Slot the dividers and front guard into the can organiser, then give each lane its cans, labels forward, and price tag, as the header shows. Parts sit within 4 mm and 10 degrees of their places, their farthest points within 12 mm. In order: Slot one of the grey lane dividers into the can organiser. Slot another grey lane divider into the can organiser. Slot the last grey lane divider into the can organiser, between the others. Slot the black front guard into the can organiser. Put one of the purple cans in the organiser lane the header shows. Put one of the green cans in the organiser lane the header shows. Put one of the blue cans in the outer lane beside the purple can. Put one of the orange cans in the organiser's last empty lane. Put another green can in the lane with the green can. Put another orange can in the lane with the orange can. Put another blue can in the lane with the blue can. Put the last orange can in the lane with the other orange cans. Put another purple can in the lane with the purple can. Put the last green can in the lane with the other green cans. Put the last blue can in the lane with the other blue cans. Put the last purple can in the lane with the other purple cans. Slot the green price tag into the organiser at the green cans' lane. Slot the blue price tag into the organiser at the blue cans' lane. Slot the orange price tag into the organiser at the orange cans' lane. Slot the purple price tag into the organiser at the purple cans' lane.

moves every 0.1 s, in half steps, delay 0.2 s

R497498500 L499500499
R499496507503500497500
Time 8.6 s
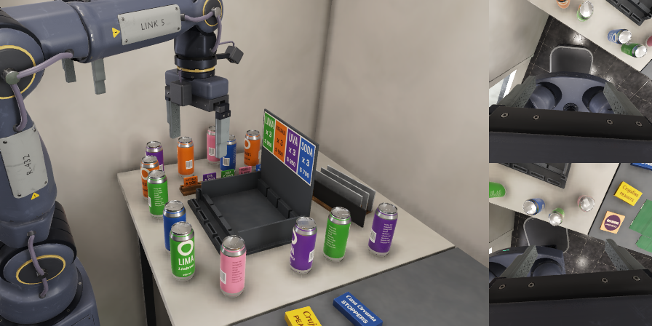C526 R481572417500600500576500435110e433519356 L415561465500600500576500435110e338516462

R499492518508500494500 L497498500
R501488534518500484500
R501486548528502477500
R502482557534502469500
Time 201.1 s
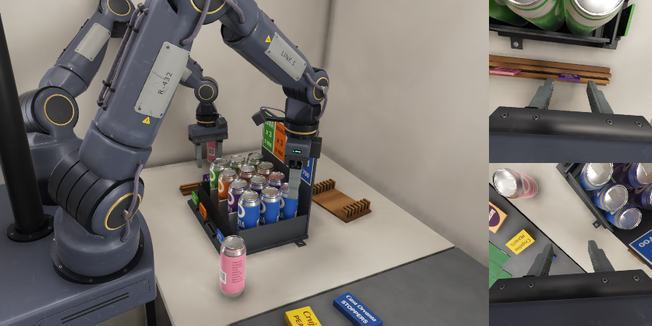C526 R531605438500600500521500598055e482502395 L478639527504599490410499457053e414531534

L500498497
hold
L499504499
L500512500
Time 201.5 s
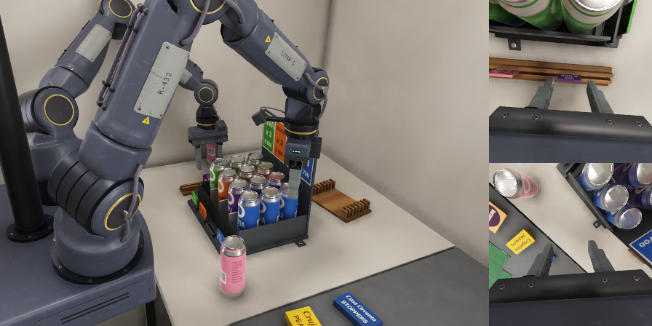C526 R531605438500600500521500598055e482502395 L478640527504599490409499458053e414532535

L500526500501498499500
L500538497
L500542497
L499534499
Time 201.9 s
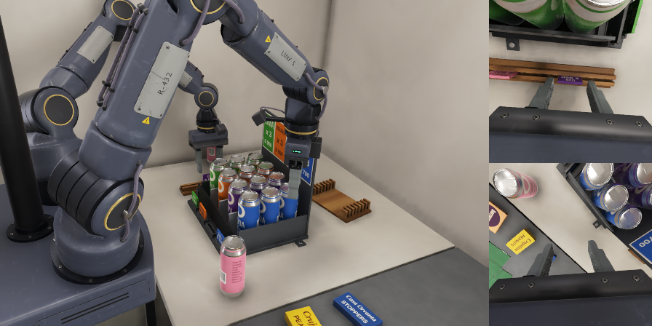C526 R531605438500600500521500598055e482502395 L478643527504599490410500457053e415534535

L499520499
L499508499
hold
L499498499
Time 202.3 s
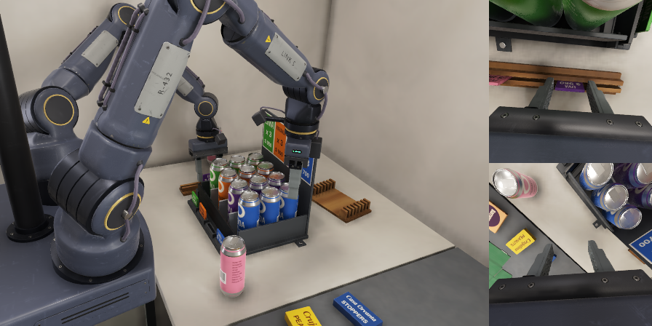C526 R531605438500600500521500598055e482502395 L478650527504599490410500457053e418537536

hold
L499498499
L499498499500500500460
L499498499500500500460
L499498499500500500460
hold
L499500499500500500460
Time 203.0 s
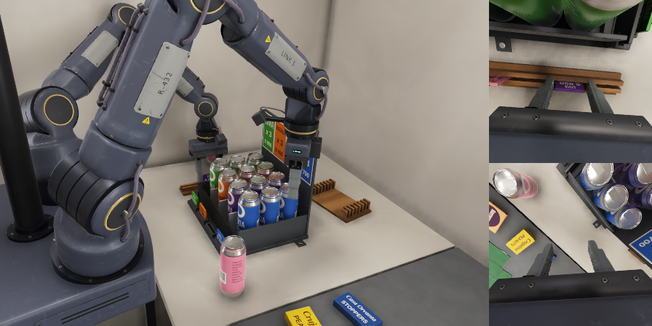C526 R531605438500600500521500598055e482502395 L478650527504599490410500457047e418537536

L499500499500500500490
L499496499500500500490
L499484499500500500490
L499468499500498500500
L499442499500488500500
L497418494500476500500
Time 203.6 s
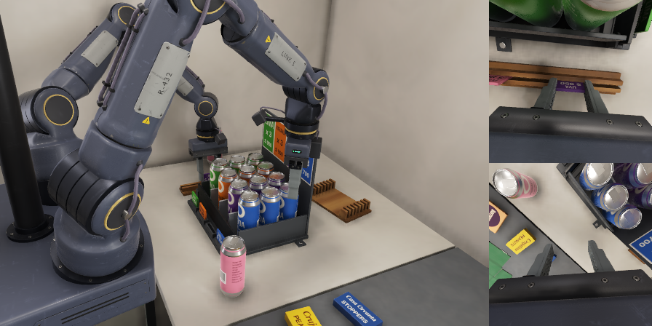C526 R531605438500600500521500598055e482502395 L478649527504599490410500457043e418537536

L495404485500462500500
L492404473500452500500
L485426461500448500500
L479452447500448500500
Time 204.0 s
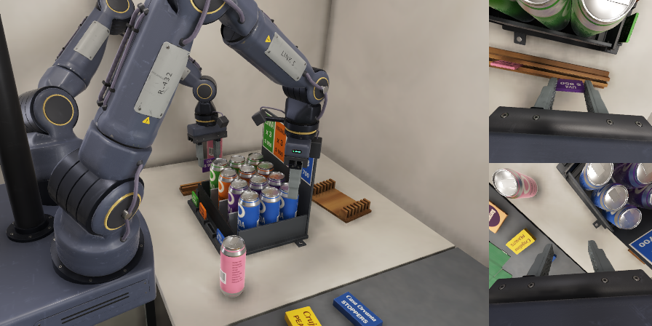C526 R531605438500600500521500598055e482502395 L478634525506599491417500444043e413527531

L477482431500446500500
L478498419500440500500
L483506413499436501500
L490504414499436501500
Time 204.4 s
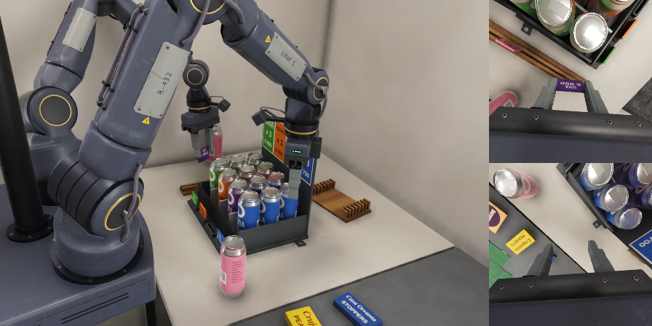C526 R531605438500600500521500598055e482502395 L474623516509599494444500417043e408515522

L497502410500434500500e537478449
L506502406500436500500
L514504403500436500500
L524506402500436500500
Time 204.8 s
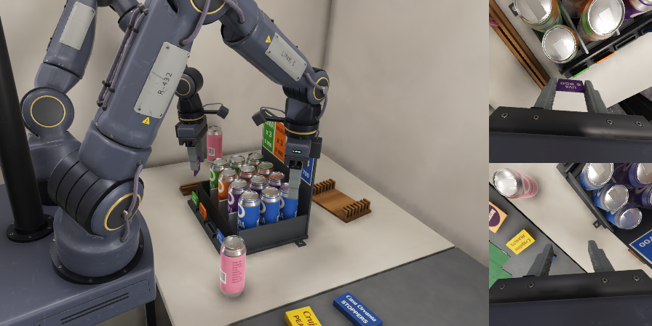C526 R531605438500600500521500598055e482502395 L472624498510599499486500401043e414509511

L535510401499440499500
L544518407499452499500
L543530420499470499500
L536542435500486500500
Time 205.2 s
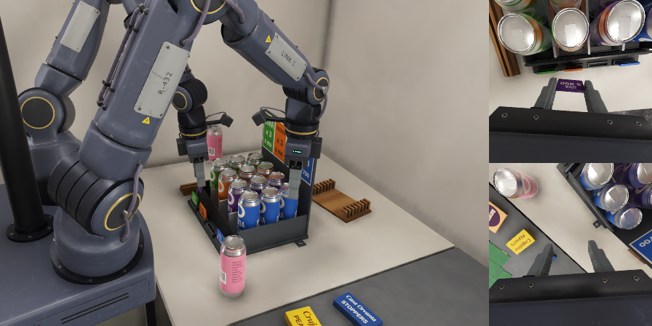C526 R531605437500600500521500598055e483502395 L477626478510599503529500404043e426507497

L519542463
L507536484
L500518497
L499506501
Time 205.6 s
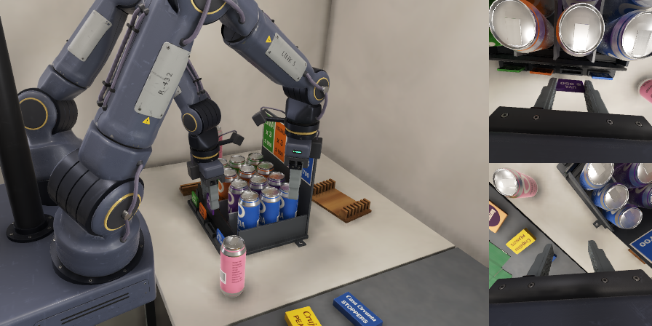C526 R531605437500600500521500598055e483502395 L484634465509599505542501409043e439512485

hold
hold
hold
hold
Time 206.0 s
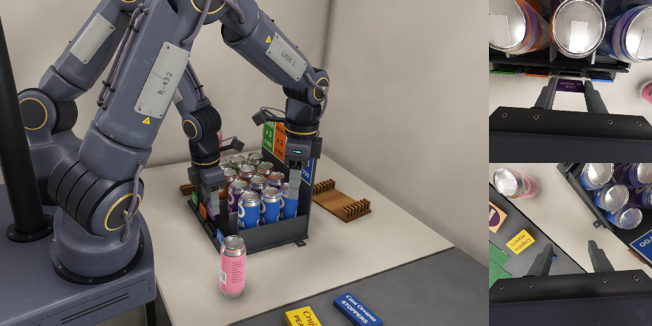C526 R531605437500600500521500598055e482502395 L484636464509599504542500409043e441513484

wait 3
L497512500500498500500
L497526500
L497538500
L499542501
L499540501
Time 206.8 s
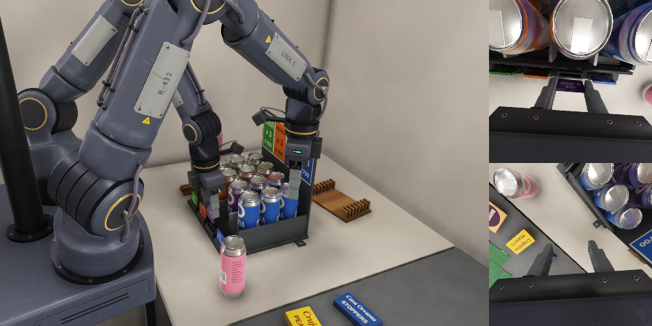C526 R531605437500600500521500598055e483502395 L484640465509599505543500410043e443514483

L497532500
L497528500
L496524499
hold
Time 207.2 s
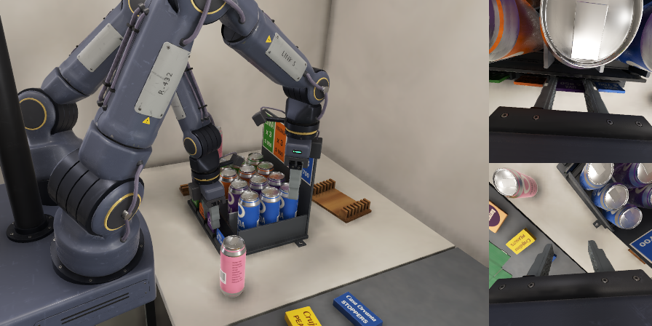C526 R531605437500600500521500598055e483502395 L485647465509599505543500410043e448519480

L497502500
L497500500
hold
hold
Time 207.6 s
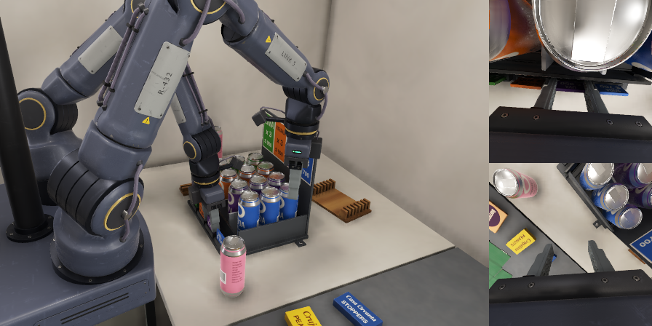C526 R531605437500600500521500598055e483502395 L485649465509599505543500410043e450520479

L496500499500500500510
hold
hold
hold
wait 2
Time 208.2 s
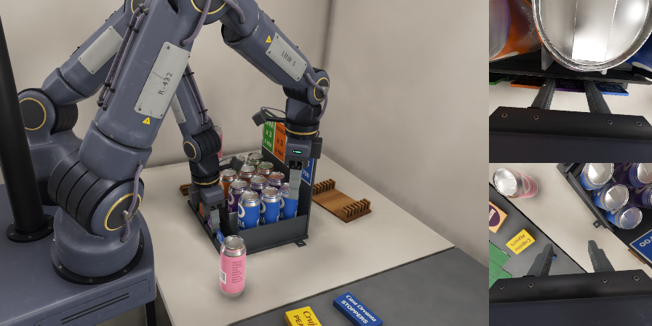C526 R531605437500600500521500598055e483502395 L484649465509599505543500410053e450520479

L499494501
L499484501
L497470500
L497458500
L497456500
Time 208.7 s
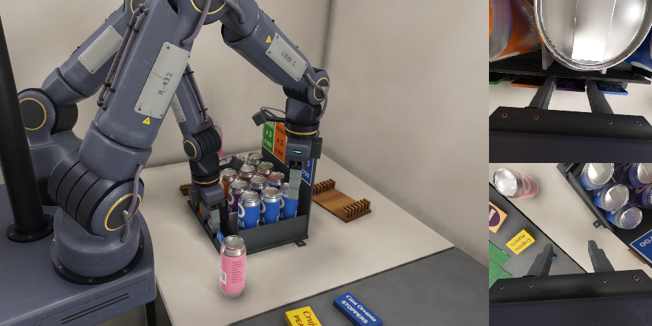C526 R531605437500600500521500598055e482502395 L484648465509599505543500410053e449519479

L497466500e478486520
L497480500
L500490500
hold
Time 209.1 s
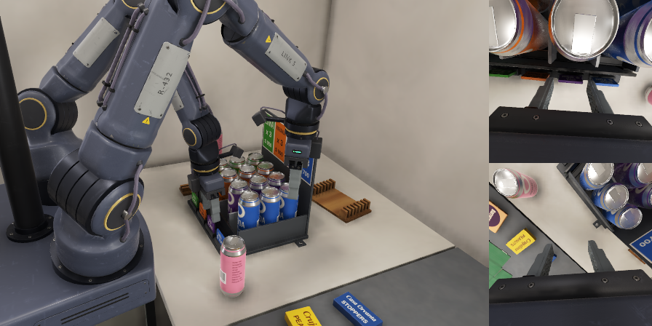C526 R531605437500600500521500598055e482502395 L484640465509599505543500410053e444515483

hold
hold
R497498500500500500540 L496490499500500500540
R497498500500500500540 L493478496500500500540
R497498500500500500540 L484460493499500499540
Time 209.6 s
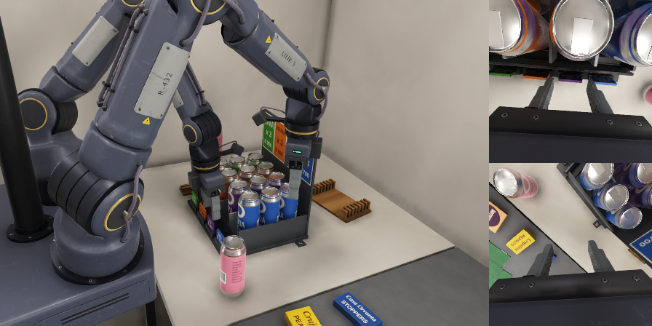C526 R531605437500600500521500598055e482502395 L484639465509599505543500410053e443515484

R497498500500500500540 L474450489500500500540
R497498500500500500540 L466448487500500500540
R497498500500500500530 L463450481500500500532
L467462485
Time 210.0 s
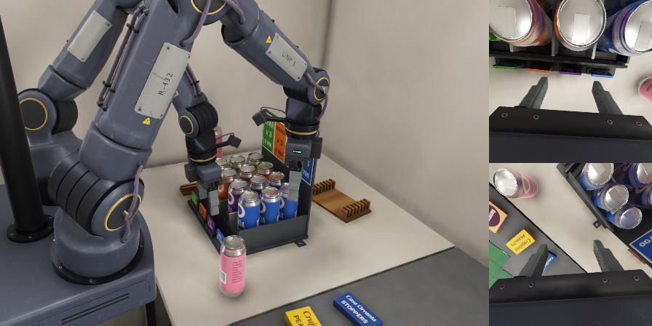C526 R531605438500600500521500598079e482502395 L482633464509599504543500410078e437510485

L476478491
R499500499 L489490495
L494496497
hold
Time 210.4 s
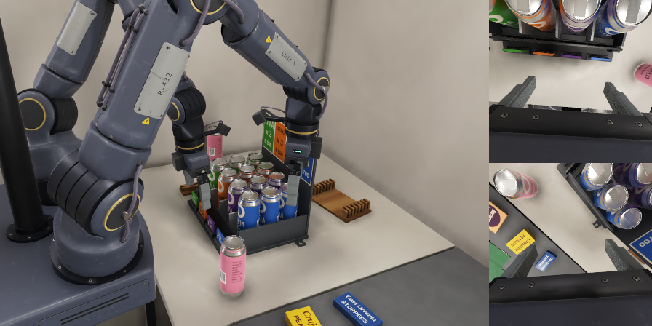C526 R531605438500600500521500598109e483502395 L476625461510599504543500410110e429505485

hold
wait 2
L502488504501502499460
L506476511501504499460
L519468529501510499460
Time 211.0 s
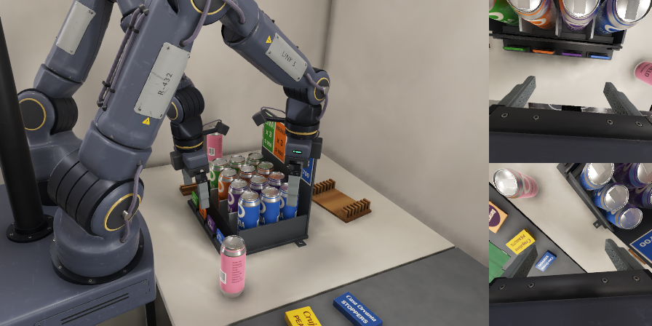C526 R531605437500600500521500598109e483502395 L475624461509599504543500410110e429505485

L531470549500516497460
L547476569501522496468
L555486582503526494500
L558492587503532491500
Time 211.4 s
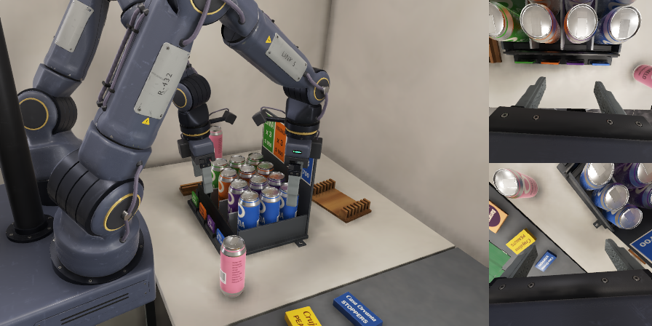C526 R531605437500600500521500598109e483502395 L480618467511599504535500406070e425504489

L558494587503534491500
L558494585503534491500
L559494586503536491500
L559494586500534492500
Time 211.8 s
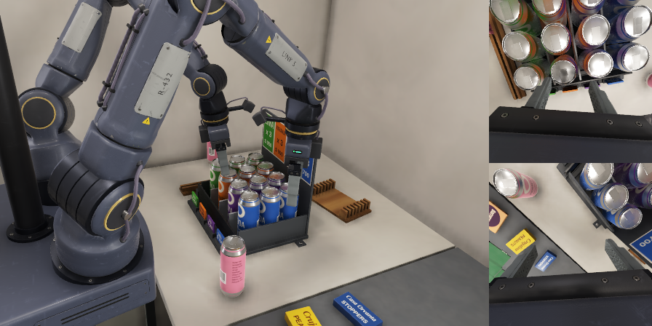C526 R531605437500600500521500598109e483502395 L493617485517599502514500401060e425508500

L556494583500530492500
L555494579501526493500e509546555
L549494571501522496500e511544546
L536496553500514497500
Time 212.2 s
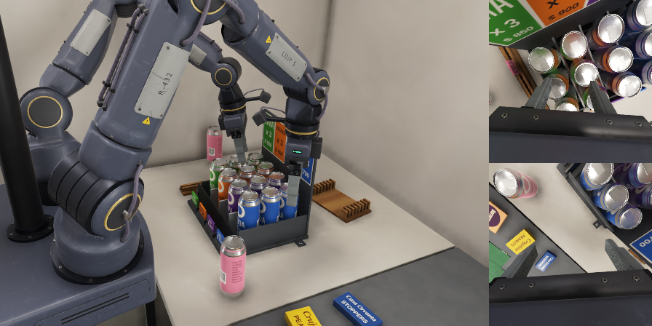C526 R531605438500600500521500598109e483502395 L505616503522597498491500400060e426515511

L522496535500508497500
L510498515
hold
hold
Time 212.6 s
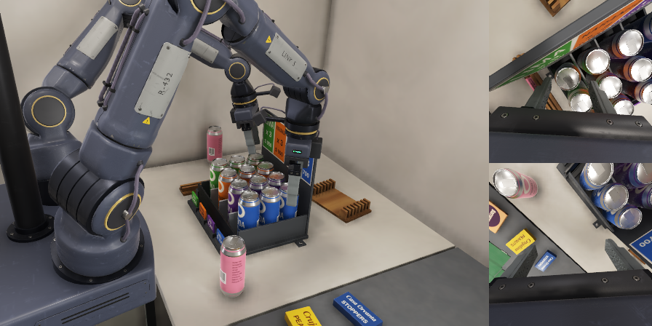C526 R531605438500600500521500598109e482502395 L512615513524597496482500402060e428522518

hold
L497504500
L497514500
L499524501
L500530500
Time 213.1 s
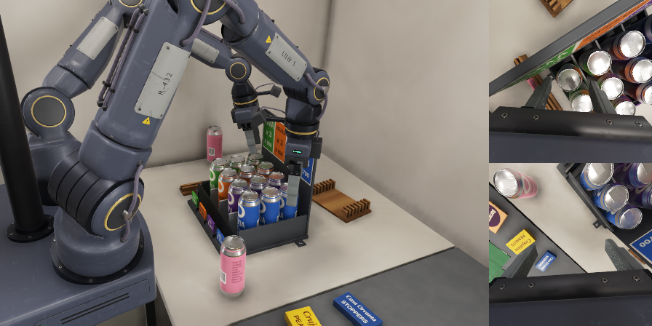C526 R531605437500600500521500598109e482502395 L512616513524597496482500402060e428523519

L499530499
L497526497
L499524499
L499524499
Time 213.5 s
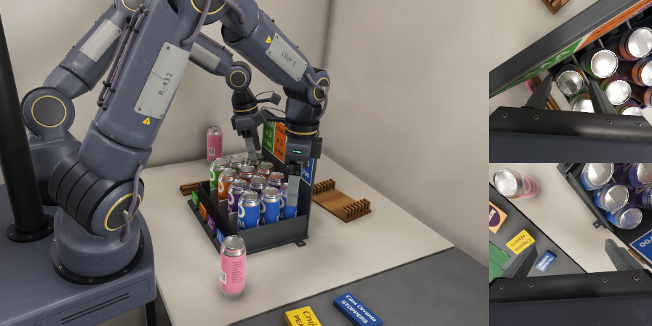C526 R531605438500600500521500598109e482502395 L513622513524597496482500402060e431525519

L497522500
L497516500
L497508500
L499502499
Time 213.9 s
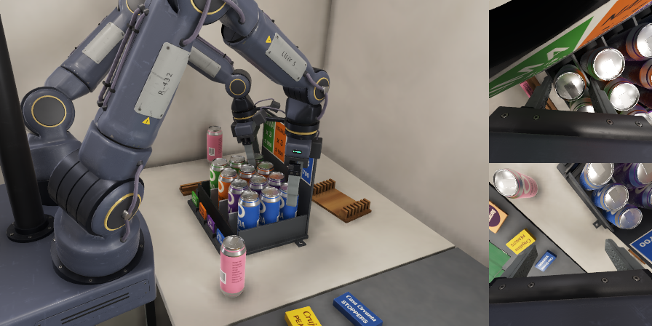C526 R531605437500600500521500598109e482502395 L513627513524597496482500402060e432527520

hold
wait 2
L499498499499502499488
hold
L497500500500500500500
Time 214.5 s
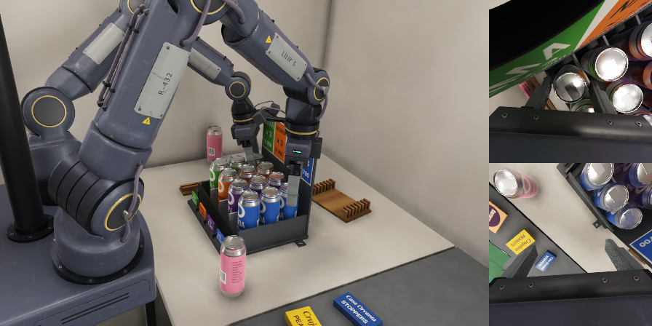C526 R531605437500600500521500598109e482502395 L512628513524597496482500402060e433528520

hold
hold
hold
L499500499500500500494
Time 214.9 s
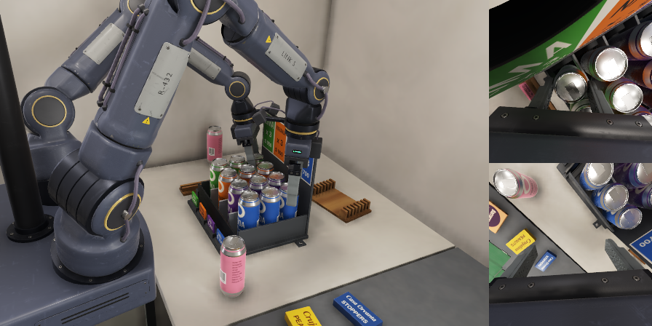C526 R531605437500600500521500598109e482502395 L513628513524597495481500402052e433528520

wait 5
L499498499
L499496499
L499494499
L496494502
L494494503
L496500502
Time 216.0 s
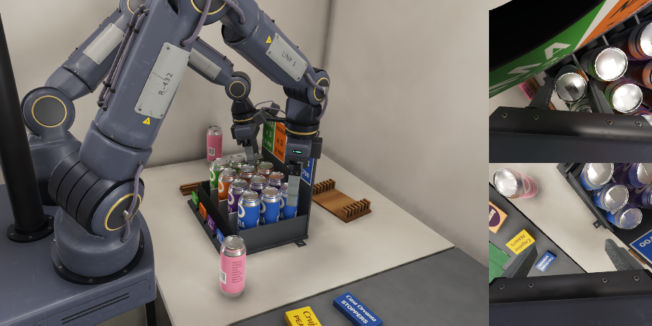C526 R531605438500600500521500598109e482502395 L512628513524597495481500402052e433528520

L497502500
L499502499
hold
hold
L499500499500500500510
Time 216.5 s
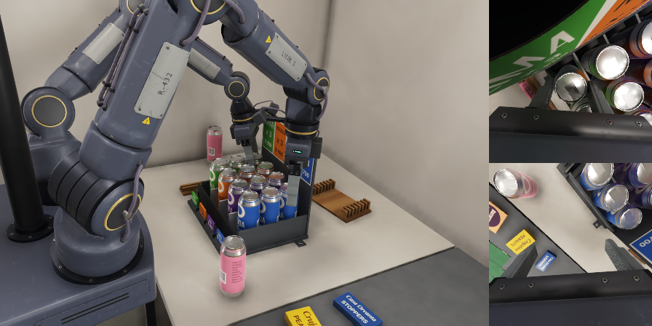C526 R531605437500600500521500598109e482502395 L512628513524597495481500402052e432528521

L499500499500500500506
hold
hold
hold
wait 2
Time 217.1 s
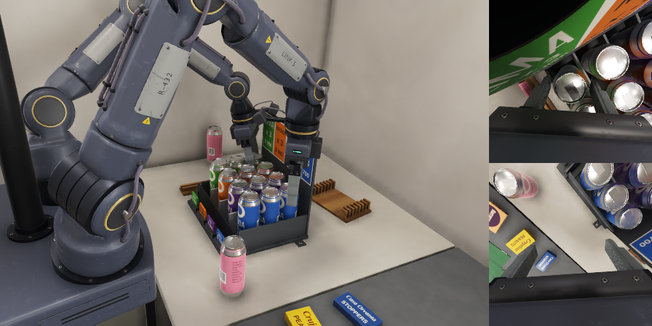C526 R531605438500600500521500598109e482502395 L512628513524597495481500402062e432528520

hold
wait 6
L497494500
L497484500
L499474499
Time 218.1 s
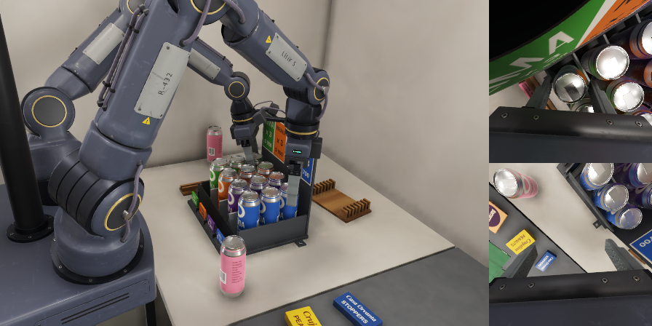C526 R531605437500600500521500598109e482502395 L512628513524597495481500402058e432528520

L499466499
L499460499
L499454499
L499456499
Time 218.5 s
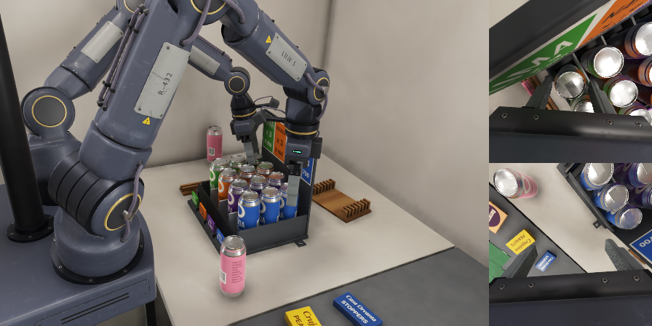C526 R531605437500600500521500598109e482502395 L512624513524597495481500402058e431526520

L499464499
L499478499
hold
L497496500
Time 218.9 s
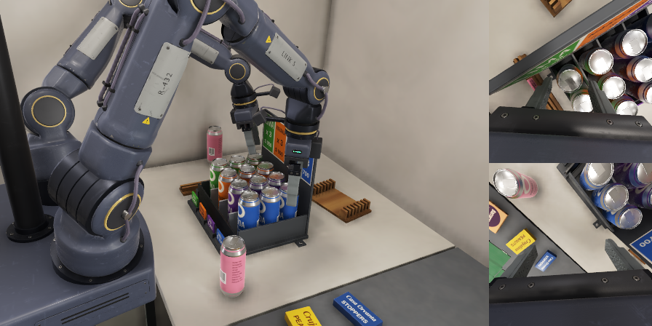C526 R531605437500600500521500598109e482502395 L512616513524597495481500402058e428522519

hold
hold
L487496496500500500540
L473490491500500500540
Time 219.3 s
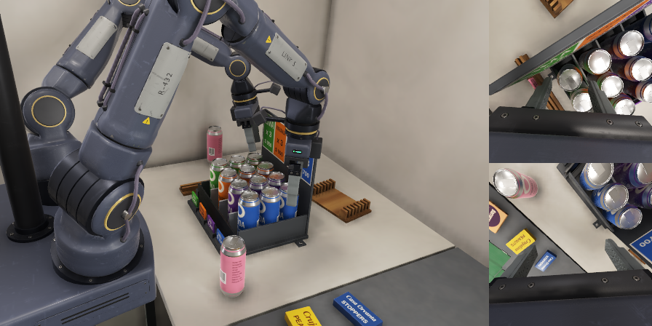C526 R531605438500600500521500598109e482502395 L512614513524597495481500402058e427522519

L451480484500500500540
L433472478500500500540
L413464473500500500530
L404460470
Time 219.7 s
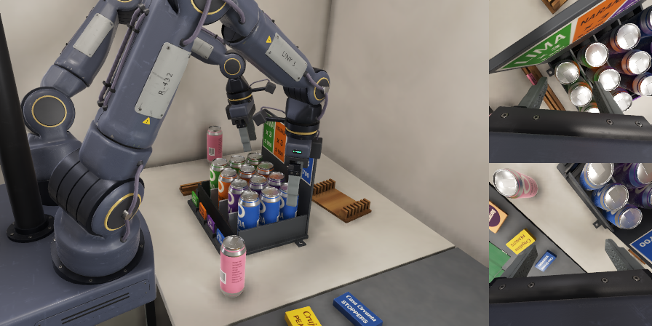C526 R531605438500600500521500598109e482502395 L507612512524597495481500402080e423519518

L410464473
L420468477
L440476482
L461484488
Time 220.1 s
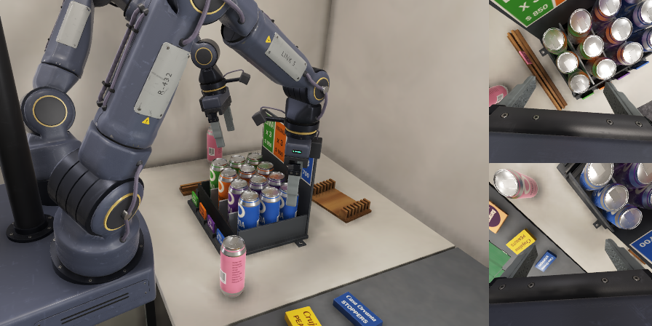C526 R531605437500600500521500598109e483502395 L489605507524597495481500402110e407509514

L480494492
hold
hold
L500498500
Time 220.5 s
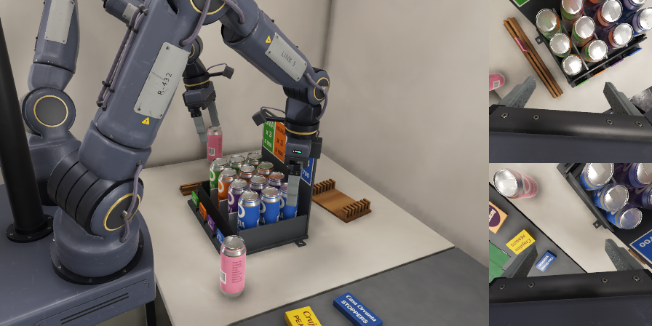C526 R531605438500600500521500598109e483502395 L480602504524597495481500402110e399505510

hold
hold
hold
hold
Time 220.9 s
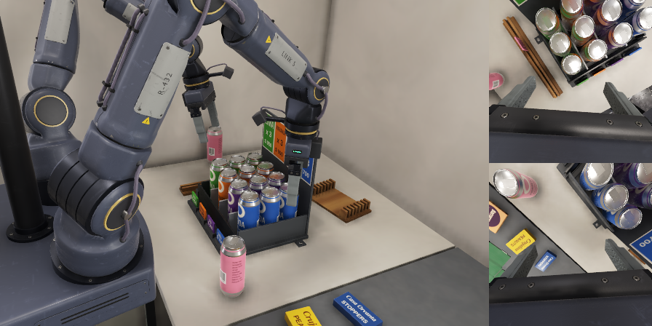C526 R531605438500600500521500598109e483502395 L481602504524597495481500402110e399505510

hold
hold
hold
hold
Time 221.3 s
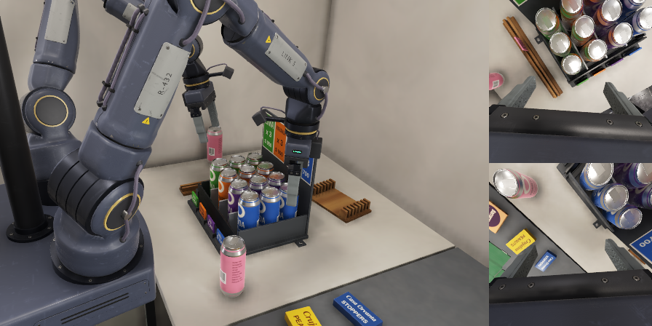C526 R531605438500600500521500598109e483502395 L481602504524597495481500402110e399505510

hold
hold
hold
hold
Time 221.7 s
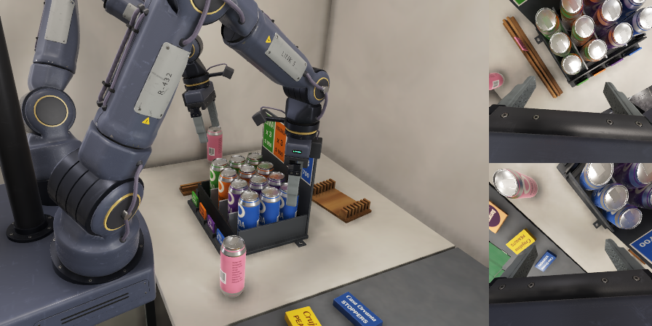C526 R531605438500600500521500598109e483502395 L481602504524597495481500402110e399505510

done
